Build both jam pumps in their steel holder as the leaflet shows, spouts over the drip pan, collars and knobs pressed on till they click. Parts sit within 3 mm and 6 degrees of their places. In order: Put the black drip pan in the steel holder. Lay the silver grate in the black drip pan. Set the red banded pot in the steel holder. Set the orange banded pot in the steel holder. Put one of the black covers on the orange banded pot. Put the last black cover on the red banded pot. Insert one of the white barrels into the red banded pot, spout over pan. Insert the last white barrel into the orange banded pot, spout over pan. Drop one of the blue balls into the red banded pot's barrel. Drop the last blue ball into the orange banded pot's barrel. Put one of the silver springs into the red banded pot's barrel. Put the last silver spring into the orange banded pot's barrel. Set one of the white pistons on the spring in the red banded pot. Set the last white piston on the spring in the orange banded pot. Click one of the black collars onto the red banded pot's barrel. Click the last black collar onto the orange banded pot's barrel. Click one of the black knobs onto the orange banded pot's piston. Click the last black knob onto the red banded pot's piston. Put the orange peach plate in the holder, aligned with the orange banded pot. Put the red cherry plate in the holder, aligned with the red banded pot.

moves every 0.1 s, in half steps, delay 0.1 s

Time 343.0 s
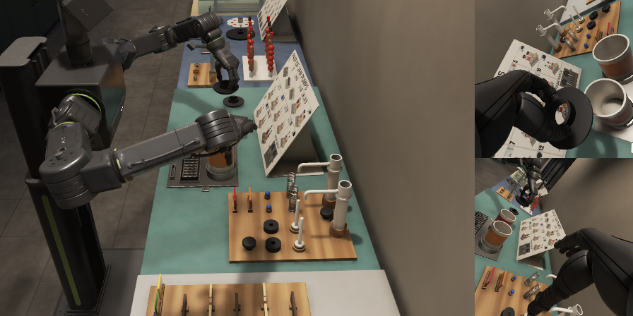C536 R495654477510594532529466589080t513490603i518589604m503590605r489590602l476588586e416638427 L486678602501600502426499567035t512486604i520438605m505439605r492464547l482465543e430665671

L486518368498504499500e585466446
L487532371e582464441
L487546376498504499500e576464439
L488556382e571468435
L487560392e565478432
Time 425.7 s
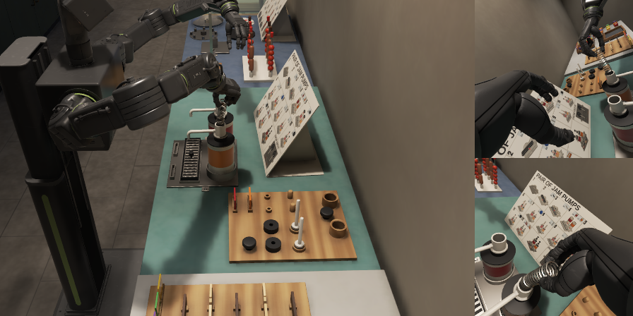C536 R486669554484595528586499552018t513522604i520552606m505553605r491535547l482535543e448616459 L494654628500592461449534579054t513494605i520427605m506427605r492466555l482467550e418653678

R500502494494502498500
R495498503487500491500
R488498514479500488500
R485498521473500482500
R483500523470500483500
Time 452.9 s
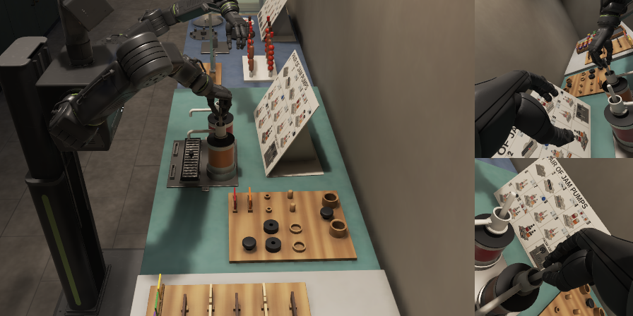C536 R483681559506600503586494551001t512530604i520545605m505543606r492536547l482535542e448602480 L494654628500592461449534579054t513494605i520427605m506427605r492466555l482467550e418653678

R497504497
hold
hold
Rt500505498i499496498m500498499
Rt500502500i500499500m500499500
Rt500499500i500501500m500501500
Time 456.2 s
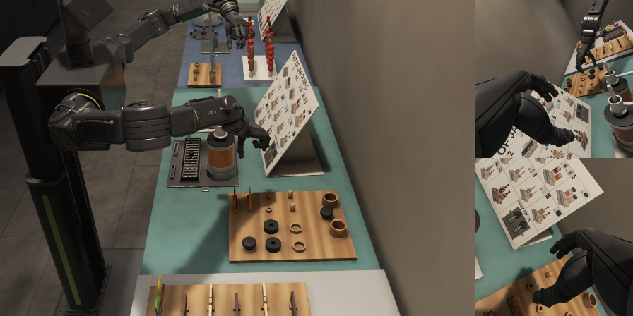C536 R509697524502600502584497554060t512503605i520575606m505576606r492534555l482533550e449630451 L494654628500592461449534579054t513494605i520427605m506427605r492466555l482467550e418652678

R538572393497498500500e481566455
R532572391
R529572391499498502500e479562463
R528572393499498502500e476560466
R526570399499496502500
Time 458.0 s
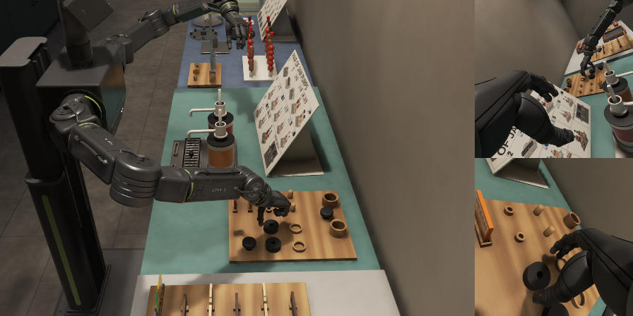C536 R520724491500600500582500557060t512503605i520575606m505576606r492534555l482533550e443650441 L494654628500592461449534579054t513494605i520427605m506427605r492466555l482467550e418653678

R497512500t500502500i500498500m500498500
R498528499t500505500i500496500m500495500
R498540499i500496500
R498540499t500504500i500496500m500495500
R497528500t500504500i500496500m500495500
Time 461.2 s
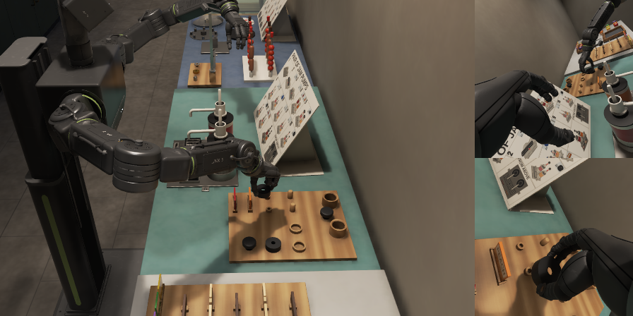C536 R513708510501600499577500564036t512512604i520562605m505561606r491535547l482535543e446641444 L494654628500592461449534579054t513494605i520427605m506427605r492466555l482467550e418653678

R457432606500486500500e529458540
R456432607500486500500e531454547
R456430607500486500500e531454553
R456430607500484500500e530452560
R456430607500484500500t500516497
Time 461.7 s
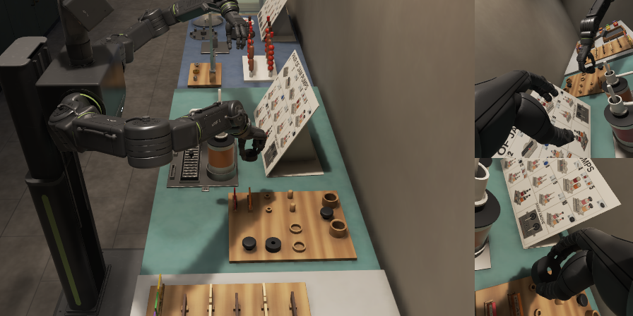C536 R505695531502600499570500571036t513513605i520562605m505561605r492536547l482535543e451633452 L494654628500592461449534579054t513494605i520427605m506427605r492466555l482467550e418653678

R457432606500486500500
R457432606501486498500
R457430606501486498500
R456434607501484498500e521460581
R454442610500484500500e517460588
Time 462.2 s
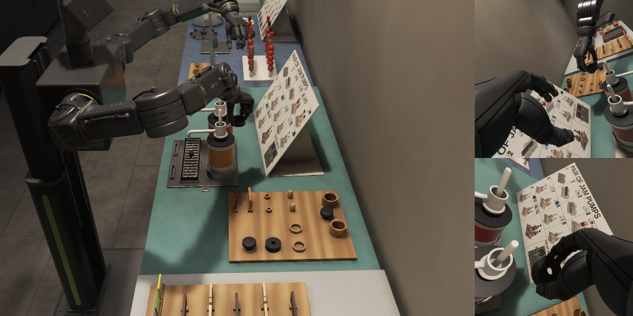C536 R495678557503600498561500579036t513513605i520562605m505561605r492536547l482535543e457622470 L494654628500592461449534579054t513494605i520427605m506427605r492466555l482467550e418652678

R454452613501486498500
R453462617501486498500
R453468617501486498500
R455478611501486498500t499516498m501492498e510486600
R463494587501490498500
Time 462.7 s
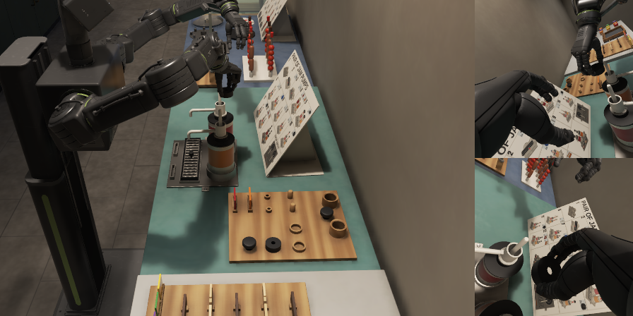C536 R487670580503600498553500585036t513513605i520562605m505561605r492536547l482535543e460616487 L494654628500592461449534579054t513494605i520427605m506427605r492466555l482467550e418653678

R475510557501492498500
R485514527
hold
hold
Rt502516497
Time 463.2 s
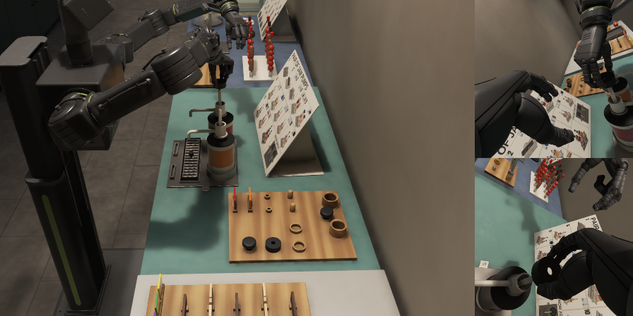C536 R482670593504600498548500588036t511513605i520562605m506562605r492536547l482535543e461616498 L494654628500592461449534579054t513494605i520427605m506427605r492466555l482467550e418652678

hold
hold
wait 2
R498498496
hold
hold
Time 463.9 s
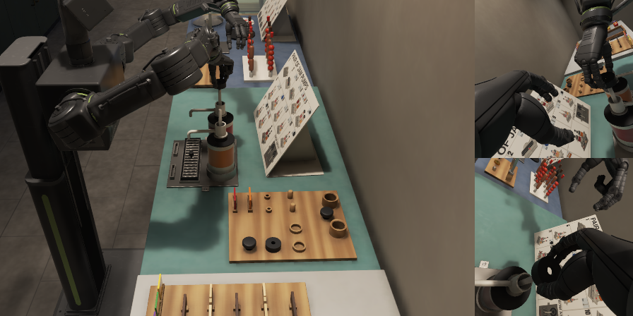C536 R482670593504600499548499588036t512513605i520562605m506562605r492536547l482535543e461616498 L494654628500592461449534579054t513494605i520427605m506427605r492466555l482467550e418652678

hold
R498508496
R498516496500500503500
R497520495
R498520496
R498520496t503516497m499491497
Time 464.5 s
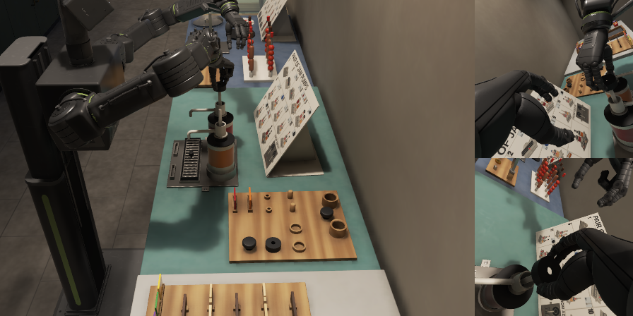C536 R482673592503600499548500588036t512513605i520562605m506562605r492536547l482535543e462617498 L494654628500592461449534579054t513494605i520427605m506427605r492466555l482467550e418652678

R497518497
R497518497
R497516497
R497512497
Rt500516497m500492498
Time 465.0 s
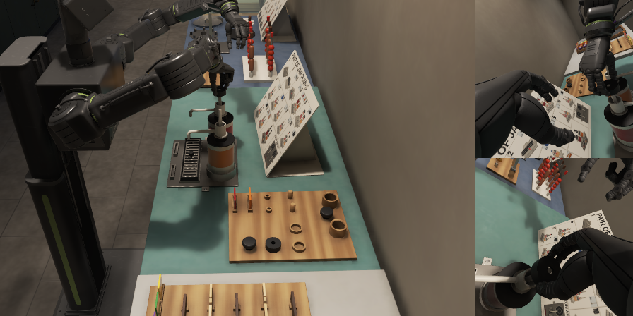C536 R482678592502600499548500588036t514513605i520562606m505561605r492536547l482535543e463619498 L494654628500592461449534579054t513494605i520427605m506427605r492466555l482467550e418652678

hold
hold
R498516499502500501500t500520496i499490498m500490497
R500532497503500503500t502533490i498484496m499483494r500500501
R500544497t504542483i497478493m499479491e507518504
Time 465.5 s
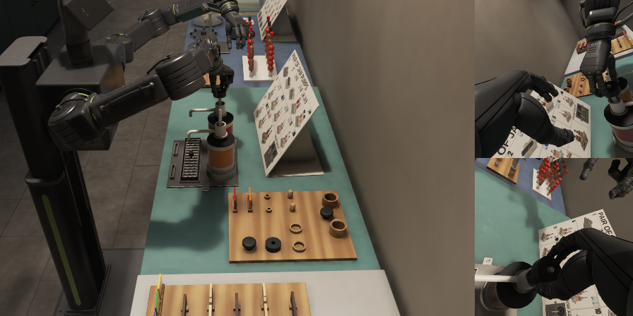C536 R482680592502600499548500588035t513513605i520561605m505561605r492536547l482535543e463620498 L494654628500592461449534579054t513494605i520427605m506427605r492466555l482467550e418652678

R500542497504502501500t504542482m499479491r500501500
R498536499t504544481i498476492m500477490
R497528497t504543481i498476492r500500499
R497524497
R497524497
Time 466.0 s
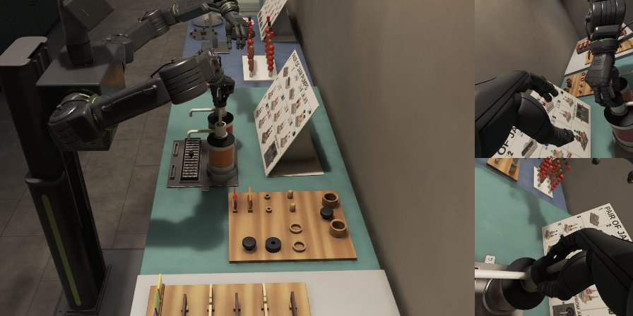C536 R482688592501600501549499587034t512514605i521561605m506561605r492536547l482535543e465623499 L494654628500592461449534579054t513494605i520427605m506427605r492466555l482467550e418653678

R497524497
R498530496
hold
R500524497
hold
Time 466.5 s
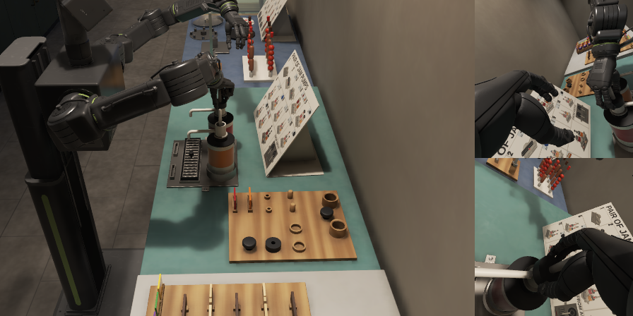C536 R482689592502600502549498587034t511513604i520560605m506560605r492536547l482535543e465624499 L494654628500592461449534579054t513494605i520427605m506427605r492466555l482467550e418653678

hold
R498510496t506542484i497479494m498479492
R498500496t505536487i498482495m498481493
R498492496t504533490i498484496m499483495
R498486496t504530491i498485496m500485495
R498486496t503528493i498486497
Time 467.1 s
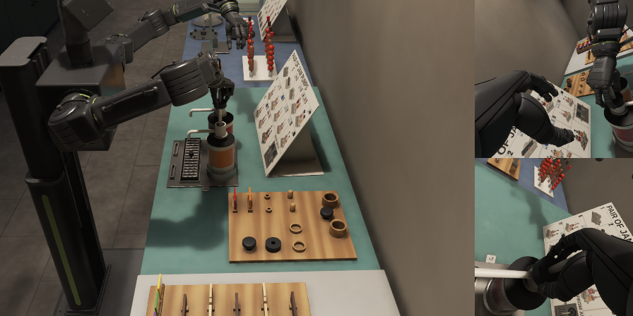C536 R482689592501600501549498587035t511513604i521561605m505561605r492536547l482535543e465624499 L494654628500592461449534579054t513494605i520427605m506427605r492466555l482467550e418653677

Rt503523495i498488497m500487496
R497492497t502518497i498491498m500490497
Rt502518497
Ri499492498m500491497
hold
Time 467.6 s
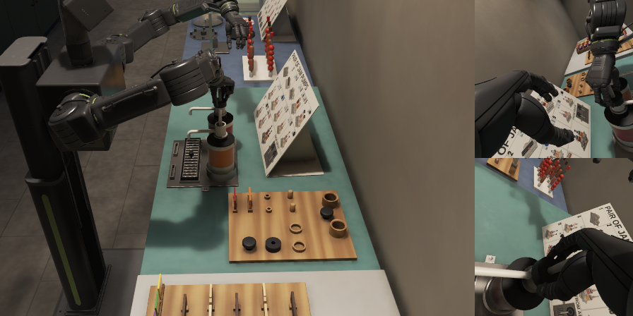C536 R482687592501600501549498587036t512512605i520561605m505560605r492536547l482535543e465624498 L494654628500592461449534579054t513494605i520427605m506427605r492466555l482467550e418653678

Rt501518497
R498500499500498500500
R498500499500496500500m500492498
R498504499
R497504497
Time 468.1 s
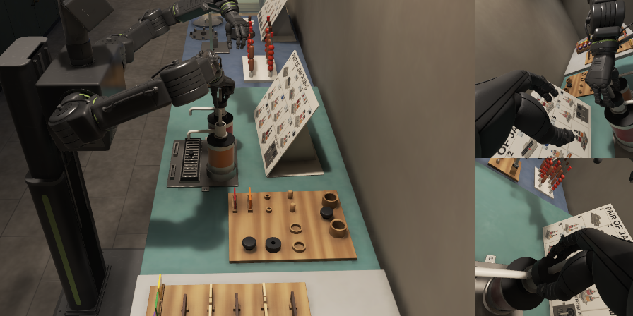C536 R482688592501600501547499588036t512512605i520561605m505560606r492536547l482535543e465624498 L494654628500592461449534579054t513494605i520427605m506427605r492466555l482467550e418653678

R497504497
hold
hold
hold
hold
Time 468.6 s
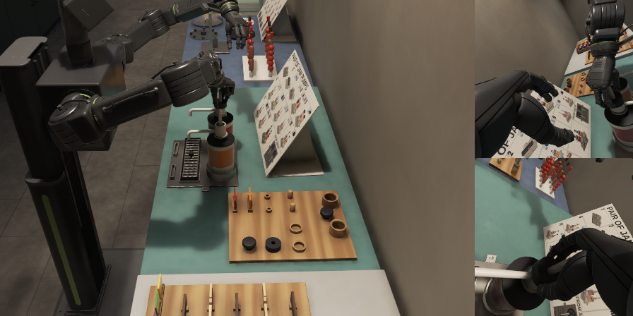C536 R482689592501600501547499588036t511512605i520561605m505560606r492536547l482535543e465624498 L494654628500592461449534579054t513494605i520427605m506427605r492466555l482467550e418653678

R497496497501502496500
R495494496502504491500e493484505
R494498498
R497500497
R497502497t500517497m500491497
R498500496500502500500
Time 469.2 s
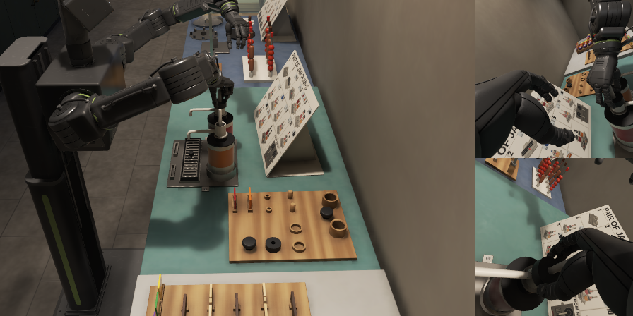C536 R482689592505600502549496587036t511512605i520561605m505561606r492536547l482535543e464622499 L494654628500592461449534579054t513494605i520427605m506427605r492466555l482467550e418653678

R497500497
Rt501517497
hold
Rt501513498i499495499m500493498
Rt500504500i500498500m500498500
Rt500499500i500501500m500501500
Rt500499500i500501500m500501500
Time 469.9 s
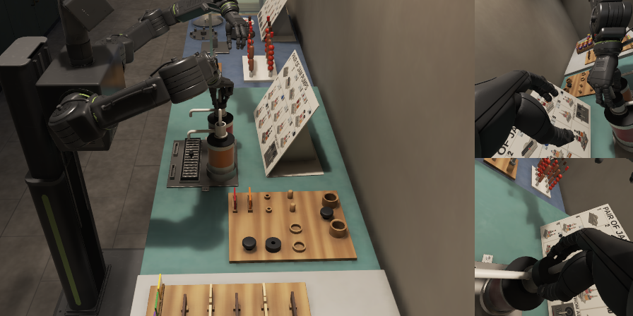C536 R482689592505600502550496587038t510511605i521561605m505561606r492536547l482535543e464622499 L494654628500592461449534579054t513494605i520427605m506427605r492466555l482467550e418653678

Rt500499500i500502500m500502500
Rt500498500i500502500m500502500
Rt501495500i500507500m500507500r500499501l500499501
R498500499t501491500i500512500m500512500r500499504l500500502
Rt502494500i499511500m500511500r500499503l500499503
Rt501498500r500499505l501498504
Rr500499504l501498504
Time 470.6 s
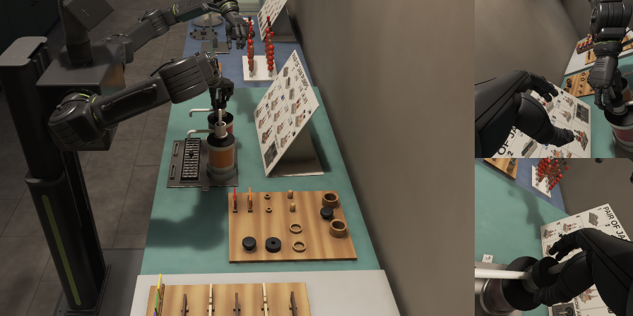C536 R482689592505600502550496587059t512502605i520574606m505575606r492535550l482534545e464623499 L494654628500592461449534579054t513494605i520427605m506427605r492466555l482467550e418653678

Rr500499504
Rr500500502
Rt501500500l500500501
R497494497r500500501l500500501
R497476497l500500501
R497454497
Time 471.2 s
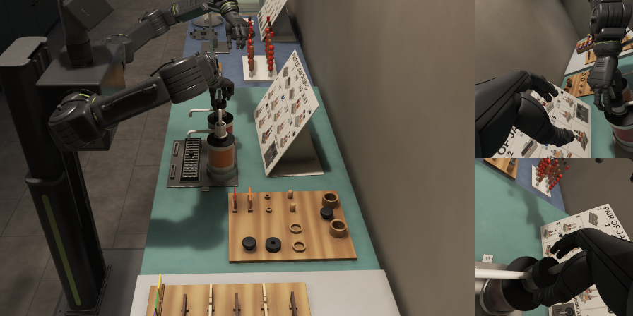C536 R482688592505600502550496587060t513503605i520576606m505576606r492534555l482533549e464622499 L494654628500592461449534579054t513494605i520427605m506427605r492466555l482467550e418653678

R498434496
R501428493e486470488
R518444473500502500500
R537468447500506500500
R556502422502510501500
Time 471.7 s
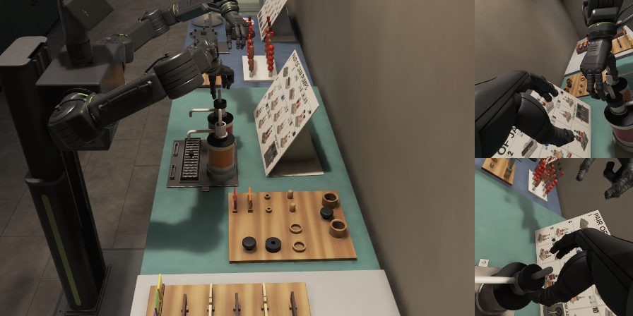C536 R484676590505600502550496586060t513503605i520576606m505576606r492534556l482533550e462618494 L494654628500592461449534579054t513494605i520427605m506427605r492466555l482467550e418652678

R565526408500512503500
R567542400499512502500e500530429
R562546396499512502500
R554546391500512500500
R546546387500512500500
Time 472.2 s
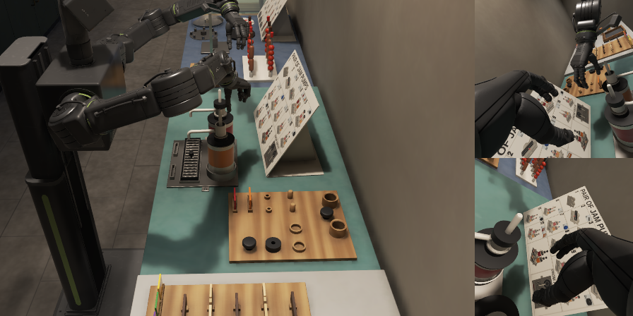C536 R498683570504600502557497582060t513503605i520576606m505576606r492534556l482533550e461624477 L494654628500592461449534579054t513494605i520427605m506427605r492466555l482467550e418653678

R536546384499512502500e481530421
R530546381499514502500e475528424
R524546379499514502500e468528420
R523544378499512502500e465532423
R523544378499512502500
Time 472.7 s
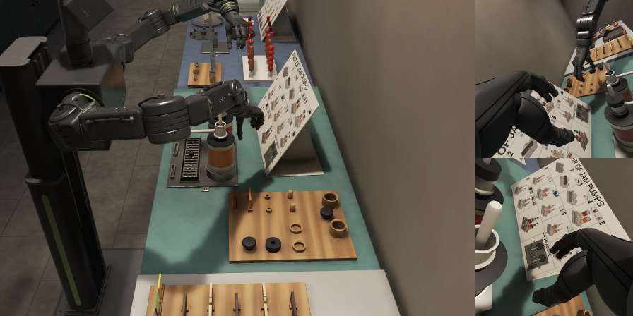C536 R505693545503600501565497576060t513503605i520576606m505576606r492534556l482533550e455631459 L494654628500592461449534579054t513494605i520427605m506427605r492466555l482467550e418653678

R524544379499512502500
R524546379499514502500
R524546379499512502500e462532446
R524544379499512502500
R523544378499512502500
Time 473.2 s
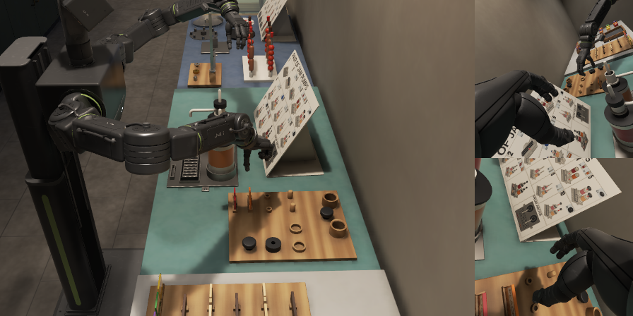C536 R510702521502600501571498570060t513503605i520576606m505576606r492534556l482533550e448637448 L494654628500592461449534579054t513494605i520427605m506427605r492466555l482467550e418653678

R523544378499514502500
R524544379499514502500
R524546379499512502500e469528471
R524544379497512500500
R524544382497512500500
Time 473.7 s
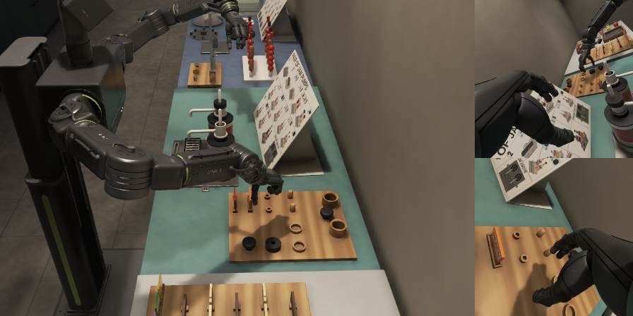C536 R516713492500600501578499563060t513503605i520576606m505576606r492534556l482533550e439646438 L494654628500592461449534579054t513494605i520427605m506427605r492466555l482467550e418653678

R521544389500512500500
R516544416500510500500
R508544447
R504532474
hold
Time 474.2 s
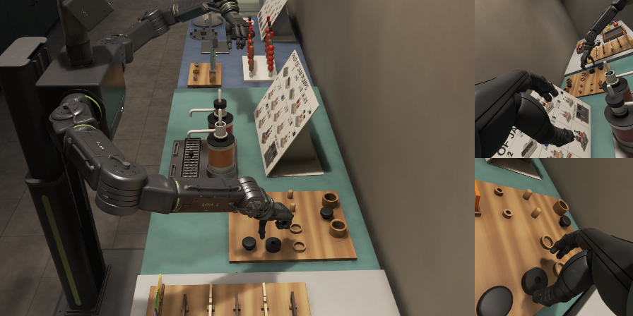C536 R520722474500600500582500558060t513503605i520576606m505576606r492534556l482533550e437652436 L494654627500592461449534579054t513494605i520427605m506427605r492466555l482467550e418653678

hold
hold
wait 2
R497498503
hold
R497498503
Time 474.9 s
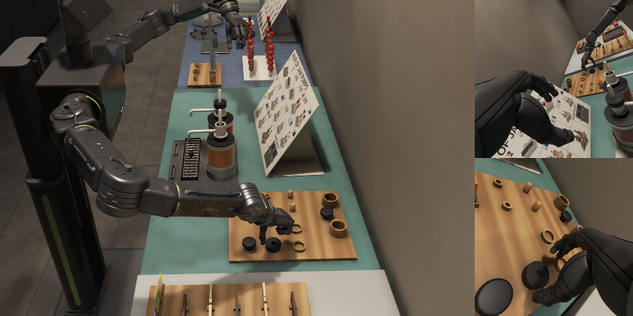C536 R520724473500600500582500557060t513503605i520576606m505576606r492534556l482533550e437653436 L494654628500592461449534579054t513494605i520427605m506427605r492466555l482467550e418653678

hold
hold
hold
R497514500t500505500i500496500m500495500
R497530500
R497542500i500496500m500495500
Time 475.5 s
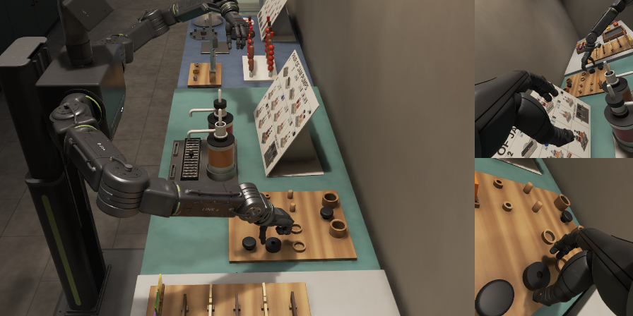C536 R520725473500600500582500557055t513505605i520573606m505573606r492534556l482533550e437653436 L494654628500592461449534579054t513494605i520427605m506427605r492466555l482467550e418653678

R499542502t500504500i500496500m500495500
R497530500t500504500i500496500m500495500
Rt500504500i500495500m500494500
Rt500504500i500495500m500494500
Rt500504500i500495500m500494500
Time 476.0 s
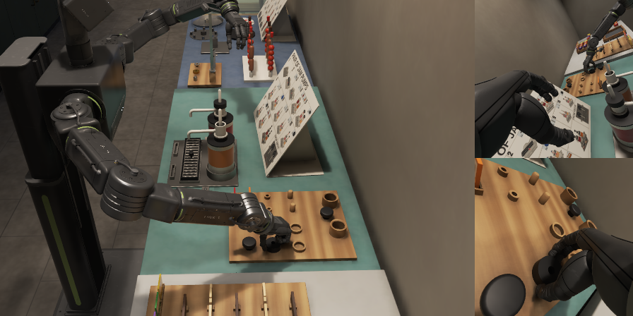C536 R520732474500600500582500557042t513511605i520567606m505565606r492534556l482533550e438656437 L494654628500592461449534579054t513494605i520427605m506427605r492466555l482467550e418653678

Rt500504500i500495500m500497500
Rt500499500i500495500m500500499
Rt500502500i500499500m500497499
Rt500509499i500497499m500494498r500500499l500500499
Rt500513498i499496499m500493498r500500497l501500498
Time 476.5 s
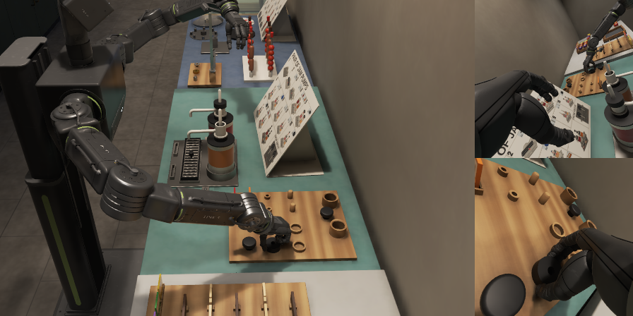C536 R520732474500600500582500557038t513511605i520562606m505562605r492534555l482533550e438656437 L494654628500592461449534579054t513494605i520427605m506427605r492466555l482467550e418653678

R497496500
R497480500i499495499r500500497l501500498e503484500
R498464499l500500498e497478497
R498452499r500500498l500500498
R497452500
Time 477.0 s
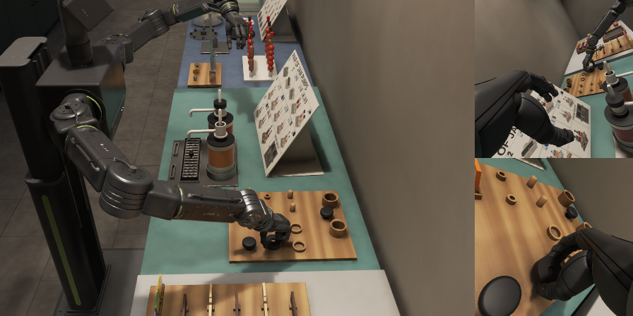C536 R520727473500600500582500557037t513512604i520562605m505562605r492534551l483533546e438653436 L494654628500592461449534579054t513494605i520427605m506427605r492466555l482467550e418653678

R499466502t501512499m500494499r500500498l500500498
hold
Rr500500498l500501498
hold
hold
R492480509r499501499l500501499
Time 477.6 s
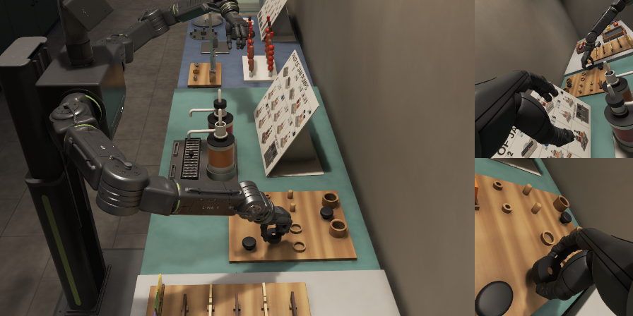C536 R520723474500600500582500557037t513513605i520562605m505562606r492533549l482534544e437652436 L494654628500592461449534579054t513494605i520427605m506427605r492466555l482467550e418653678

R488460524500502500500
R477440549
R466428571
R460422587498502499500t500514498i500494499m500492498r500501499l500501500
R457420594t500515497i500493499e504454508
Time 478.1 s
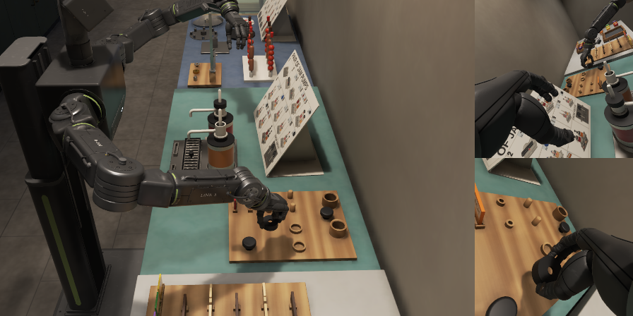C536 R516713482500600500582500557037t513513605i520562605m505562606r491534548l482534543e435646435 L494654628500592461449534579054t513494605i520427605m506427605r492466555l482467550e418653678

R457418597500502500500t501516497m500491497r500501499e507450514
R457418597i499493499r500501499
R455418596499502502500
R455420596499502502500r500501500
R454422597
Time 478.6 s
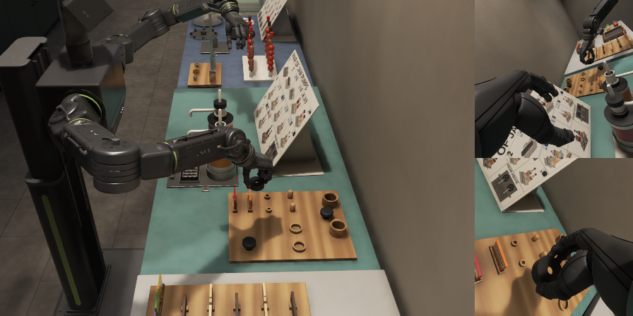C536 R508696503501600498583500555036t513513605i520562605m505561605r491536547l482535543e437635439 L494654628500592461449534579054t513494605i520427605m506427605r492466555l482467550e418653678

R454428600500502500500e529446540
R453434605e534444550
R451442608500502500500e538442561
R449448612e538446566
R449452612500502500500e539446575
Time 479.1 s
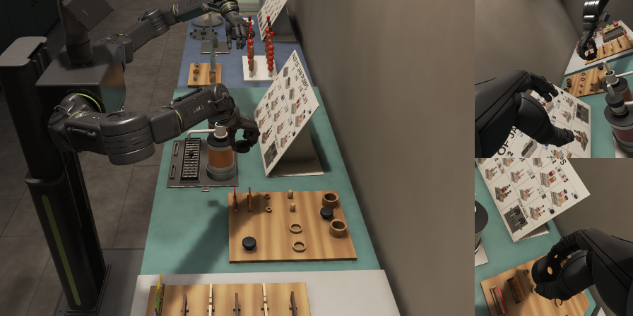C536 R498681526501600498584501554036t513513605i520562605m505561605r492536547l482535543e444623449 L494654628500592461449534579054t513494605i520427605m506427605r492466555l482467550e418653678

R448454613502502501500e537446584
R448456611502502501500e533446588
R448456611500502500500e527448591
R452460603500502500500e522454592
R461478583
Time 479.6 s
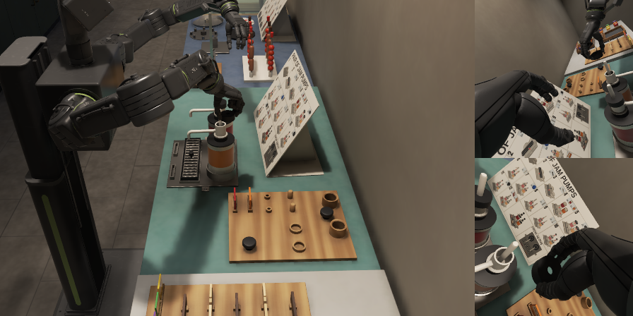C536 R488672548500600497585501552036t513513605i520562605m505561605r492536547l482535543e450614464 L494654628500592461449534579054t513494605i520427605m506427605r492466555l482467550e418652678

R473498553
R486508525
R494506508t500514498m500493498
Rt499511498i499495499m500494498
hold
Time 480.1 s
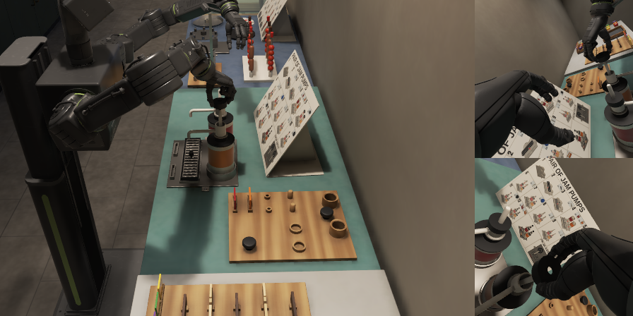C536 R483671560500600497586501552036t513513605i520562605m505561605r492536547l482535543e452610475 L494654628500592461449534579054t513494605i520427605m506427605r492466555l482467550e418653678

hold
hold
hold
R498498496
R497498495
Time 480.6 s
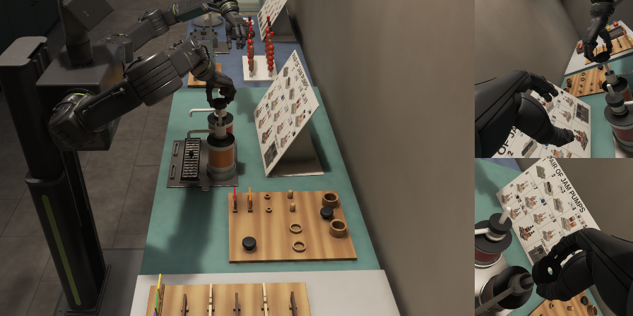C536 R483671560500600497586501552037t512512604i520562605m505561605r492536547l482535543e452610475 L494654628500592461449534579054t513494605i520427605m506427605r492466555l482467550e418653678

hold
hold
hold
R500508497t501512499
R500516497502500501500
R500522497
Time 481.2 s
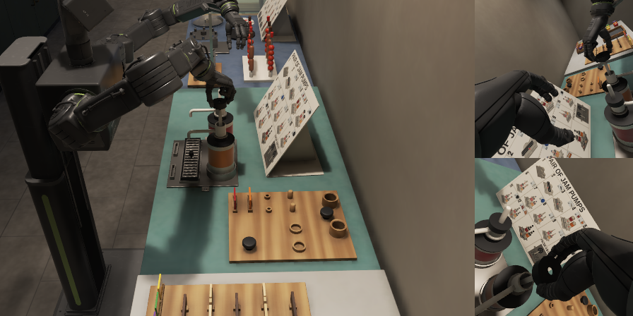C536 R483671560500600497586501552037t512512604i520562605m505561605r492536547l482535543e452610475 L494654628500592461449534579054t513494605i520427605m506427605r492466555l482467550e418653678

R500522497503500503500
R500520497
R498520496
R497518497
R497518497
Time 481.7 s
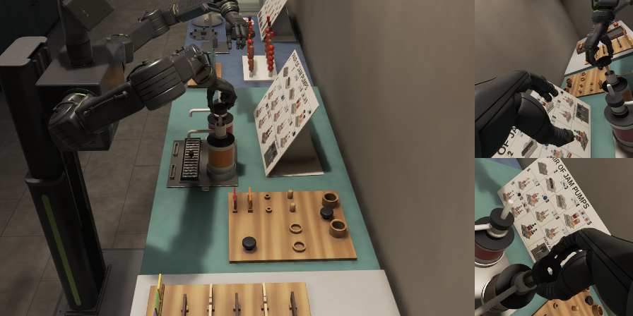C536 R484676560499600499586502552037t513512605i520562605m505561605r492536547l482535543e454613474 L494654628500592461449534579054t513494605i520427605m506427605r492466555l482467550e418653678

hold
hold
hold
hold
R497516497t502520496i499492499m500491498r500500501
R497534497t503530491i499487497m500486495l500499501e509510508
